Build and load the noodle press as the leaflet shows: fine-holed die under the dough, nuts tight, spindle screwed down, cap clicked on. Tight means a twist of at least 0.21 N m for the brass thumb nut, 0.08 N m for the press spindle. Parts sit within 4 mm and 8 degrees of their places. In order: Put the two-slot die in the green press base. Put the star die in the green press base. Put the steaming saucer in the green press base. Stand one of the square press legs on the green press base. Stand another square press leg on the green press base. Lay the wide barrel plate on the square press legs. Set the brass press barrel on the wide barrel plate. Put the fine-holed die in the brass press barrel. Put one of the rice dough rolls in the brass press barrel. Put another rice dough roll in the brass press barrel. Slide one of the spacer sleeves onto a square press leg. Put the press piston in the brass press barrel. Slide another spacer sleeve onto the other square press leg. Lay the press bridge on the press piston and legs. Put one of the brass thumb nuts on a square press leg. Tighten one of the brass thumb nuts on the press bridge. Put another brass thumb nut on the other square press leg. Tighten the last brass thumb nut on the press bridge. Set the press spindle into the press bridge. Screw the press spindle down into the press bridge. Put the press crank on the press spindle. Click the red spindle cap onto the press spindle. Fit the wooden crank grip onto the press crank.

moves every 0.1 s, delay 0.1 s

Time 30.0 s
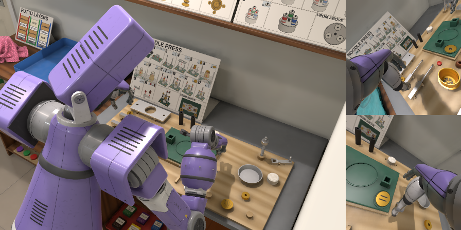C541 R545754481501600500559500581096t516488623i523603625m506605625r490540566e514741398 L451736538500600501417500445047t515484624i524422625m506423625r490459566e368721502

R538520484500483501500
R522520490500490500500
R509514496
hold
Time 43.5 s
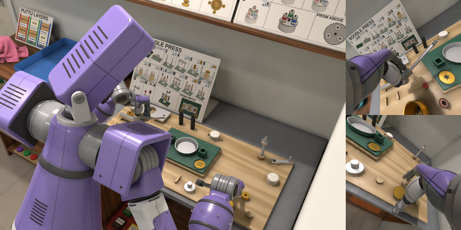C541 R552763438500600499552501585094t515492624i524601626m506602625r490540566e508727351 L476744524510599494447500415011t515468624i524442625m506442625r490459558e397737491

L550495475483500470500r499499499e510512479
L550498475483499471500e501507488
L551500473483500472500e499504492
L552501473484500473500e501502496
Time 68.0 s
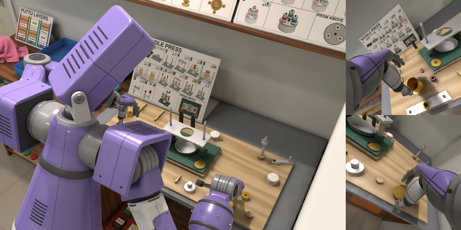C541 R552763438500600499552501585063t515508625i523586625m506586625r490540566e508727351 L460736510500600500447500415077t515499624i524407626m507407626r490460566e380683524

L496533500
L499517500
hold
hold
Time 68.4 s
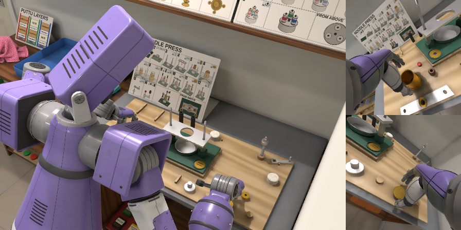C541 R552763438500600499552501585063t515508625i523586625m506586625r490540566e508727351 L458748510500600500447500415077t515499624i524407626m507407626r490460566e376691522

hold
L500504501t500495500i500504500m500505500
L501508501
L501512501t500495500i500504500m500505500
L500515501t500495500i500504500m500505500
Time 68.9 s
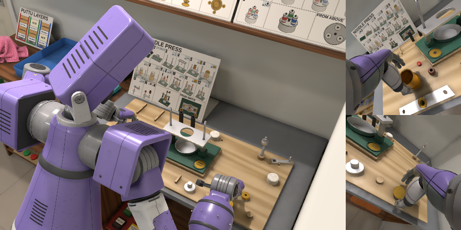C541 R552763438500600499552501585063t515508625i523586625m506586625r490540566e508727351 L458750510500600500447500415069t515495624i524411626m507411626r490460566e376692521

L500514501i500504500m500505500
L500510499t500496500i500504500m500505500
L500505500t500496500i500504500m500505500
Lt500496500i500504500m500505500
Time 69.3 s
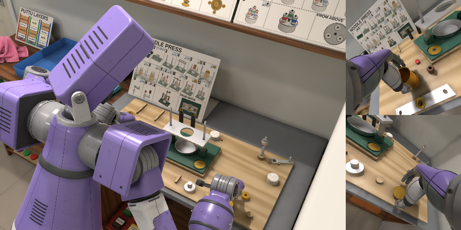C541 R552763438500600499552501585063t515508625i523586625m506586625r490540566e508727351 L458755510500600500447500415059t515491624i524415626m507417626r490460566e377694521

Lt500496500i500504500m500506500
Lt500496500i500505500m500506500
Lt500496500i500505500m500506500
Lt500496500i500505500m500500499
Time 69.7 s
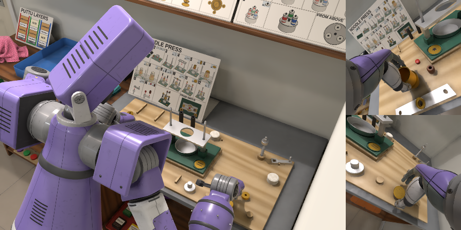C541 R552763438500600499552501585063t515508625i523586625m506586625r490540566e508727351 L458755510500600500447500415049t515486624i524421626m506423626r490460566e376695520

Lt500501500i500506500m500500499
Li500506500
Lt501495499i500502499m500504499
L500499499t501486499i499504499m500507499r500500497
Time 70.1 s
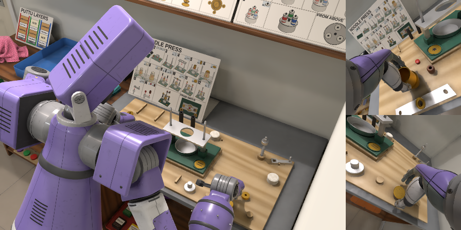C541 R552763438500600499552501585063t515508625i523586625m506586625r490540566e508727351 L458755511500600500448500415048t515487624i524425626m506423625r490460566e376694520

L500492499t502479497i499507498m500509498
L501482500i499509499m499510498r500500497e502489504
L502466501t501480496i499511498m499511497r500500497e503481506
L504451500e505476507
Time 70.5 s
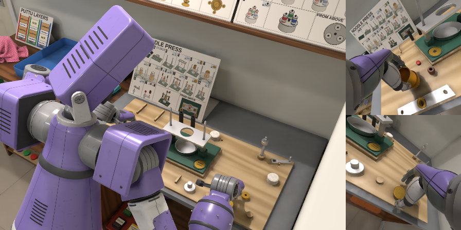C541 R552763438500600499552501585063t515508625i523586625m506586625r490540566e508727351 L458751510500600500448500415045t515484624i524425625m506424625r490459563e377693521

L508441499r500500497e510472509
L512439499r500499497e518469509
L517440498e524469509
L522440498r500499497e530468508
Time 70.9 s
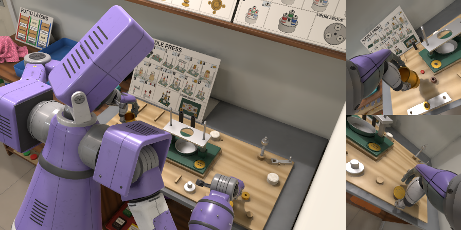C541 R552763438500600499552501585063t515508625i523586625m506586625r490540566e508727351 L462727510500600500448500415044t515484624i524425625m506424625r490459559e380682524

L528443497e538468506
L533447496e541470504
L539451496m501511497r500499499e546470500
L545457495e548463495
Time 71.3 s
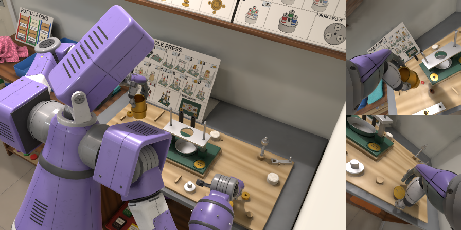C541 R552763438500600499552501585063t515508625i523586625m506586625r490540566e508727351 L474705509500600500448500415044t515484624i524425625m506424625r490458557e395669527

L551468494e549466491
L556478494e551477488
L557496494e552493486
L558510494e550503485
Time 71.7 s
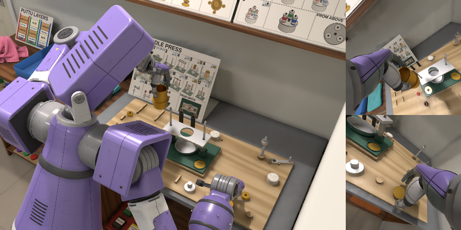C541 R552763438500600499552501585063t515508625i523586625m506586625r490540566e508726351 L495693506500600500448499415044t515484624i525425625m507424625r490457556e415657524

L550528495e542514486
L541542496e534522488
L527551497e521527493
L516553498e513529496
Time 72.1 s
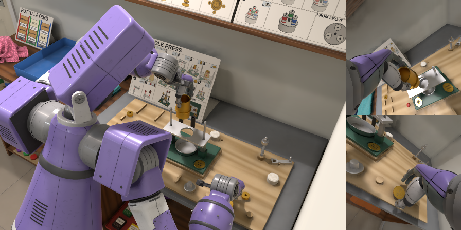C541 R552763438500600499552501585063t515508625i523586625m506586625r490540566e508726351 L515706504499600500448499415044t515484624i525425625m507424625r490457556e433661518

L507542499e506523498
L502529500e501517500
L500516501e500509500
hold
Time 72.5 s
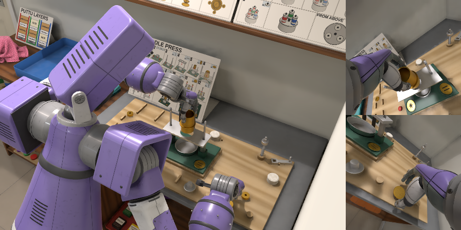C541 R552763438500600499552501585063t515508625i523586625m506586625r490540566e508727351 L518722503500600500448500415044t515484624i525425625m507424625r490457556e437671516

hold
hold
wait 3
L499500500500499501500
L499501500
